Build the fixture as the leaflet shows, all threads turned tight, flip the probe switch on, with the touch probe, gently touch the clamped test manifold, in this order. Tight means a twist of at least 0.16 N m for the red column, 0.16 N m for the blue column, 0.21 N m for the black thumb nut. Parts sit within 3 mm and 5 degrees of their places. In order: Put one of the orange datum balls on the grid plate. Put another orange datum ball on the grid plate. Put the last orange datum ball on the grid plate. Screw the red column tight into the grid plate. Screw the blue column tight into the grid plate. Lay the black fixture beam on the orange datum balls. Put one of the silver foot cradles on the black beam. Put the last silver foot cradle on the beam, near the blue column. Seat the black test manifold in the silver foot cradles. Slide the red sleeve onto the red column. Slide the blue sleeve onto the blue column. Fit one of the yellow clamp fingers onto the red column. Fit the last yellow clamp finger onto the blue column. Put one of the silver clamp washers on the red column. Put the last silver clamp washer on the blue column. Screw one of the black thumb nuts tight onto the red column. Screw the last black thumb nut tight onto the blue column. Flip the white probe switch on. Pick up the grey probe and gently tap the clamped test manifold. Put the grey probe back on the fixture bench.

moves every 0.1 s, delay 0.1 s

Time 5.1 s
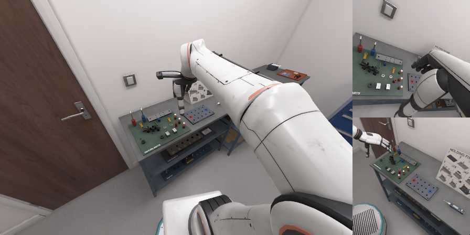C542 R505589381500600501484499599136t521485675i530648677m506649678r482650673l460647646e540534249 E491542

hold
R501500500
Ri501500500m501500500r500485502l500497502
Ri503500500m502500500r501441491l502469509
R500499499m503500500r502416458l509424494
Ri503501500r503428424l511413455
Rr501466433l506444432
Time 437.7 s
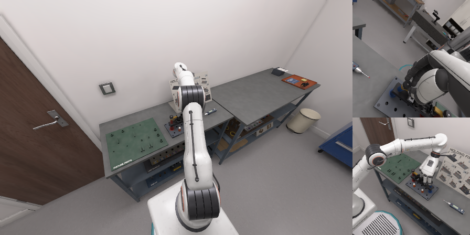C545 R531646424501600500557500418008t510553674i534586678m508579674r486561579l469559572e516568346 E472545

Rt500499500i501500500m500501500
Ri500501500
Rt501498500i500502500m500502500
R503499501500495500500t502498500i500502500m500502500
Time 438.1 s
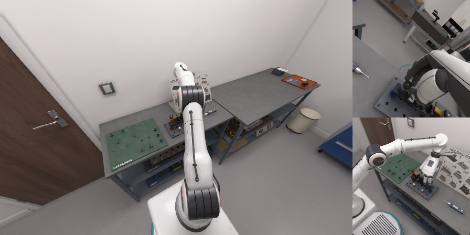C545 R531645424500600500557500418011t508552674i535587679m508580675r486561579l469559572e516568346 E472545

R503499501500488500500t502497500i500503500m500504500
R503499500500479501500t508488502i499508499m500513502r500499502l500499502
R503498500501472501500t511484502i499508499m501518503r500497509l501497508
R502498499501469500500t514484503i499505500m501517503r500498507l501498505
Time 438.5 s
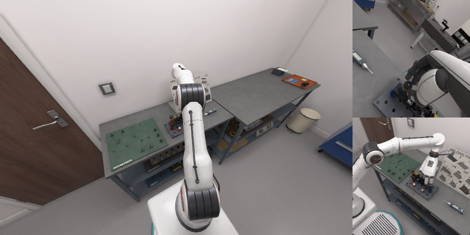C545 R532646424500600500574500432026t513544675i535593678m508589676r486560580l469559573e515564343 E472545

R500498499500468500500t507494501m501505501r500499504l501498508
R499498499500468500500t502501501m500498501r500498505l501499506
R499497499501468500500
R499497498501467501500r500498504
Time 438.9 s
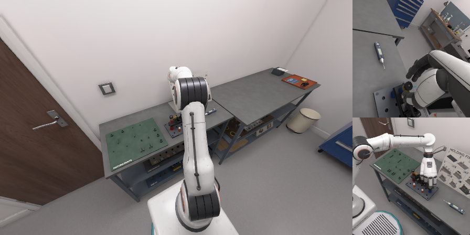C545 R532645425500600500598500479040t522535677i534596678m509597678r486557590l470556583e513550329 E472545

R499497498500467501500r500500503l500500501
R499497498501468500500
R500496499501468500500r500501502
R500496498501467500500
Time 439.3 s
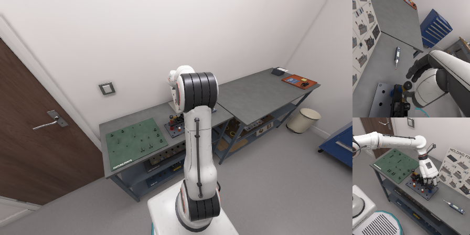C545 R532644425500600500598500522039t522536677i534596678m509596678r486556593l469556584e515543319 E472545

R500496498501468501500
R499495498501468501500
R500494499501468501500
R500492499501470501500
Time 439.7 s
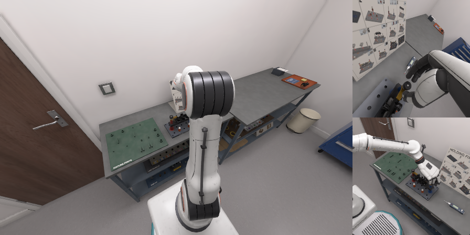C545 R532643425500600499576501565039t522536677i534596678m509596678r486557594l469556584e518537307 E472545

R501489499501474500500
R510491499501477501500t500498500i500503500m500503500
R524497500501479501500
R533502502501483501500t500498500
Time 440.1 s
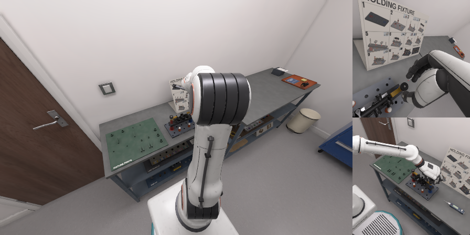C545 R535640425500600499546501589041t521535677i534598678m509598678r486557594l469556584e522535299 E472545

R531505502501486501500
R528506502502487501500
R527507502502487500500
R528507503501487500500
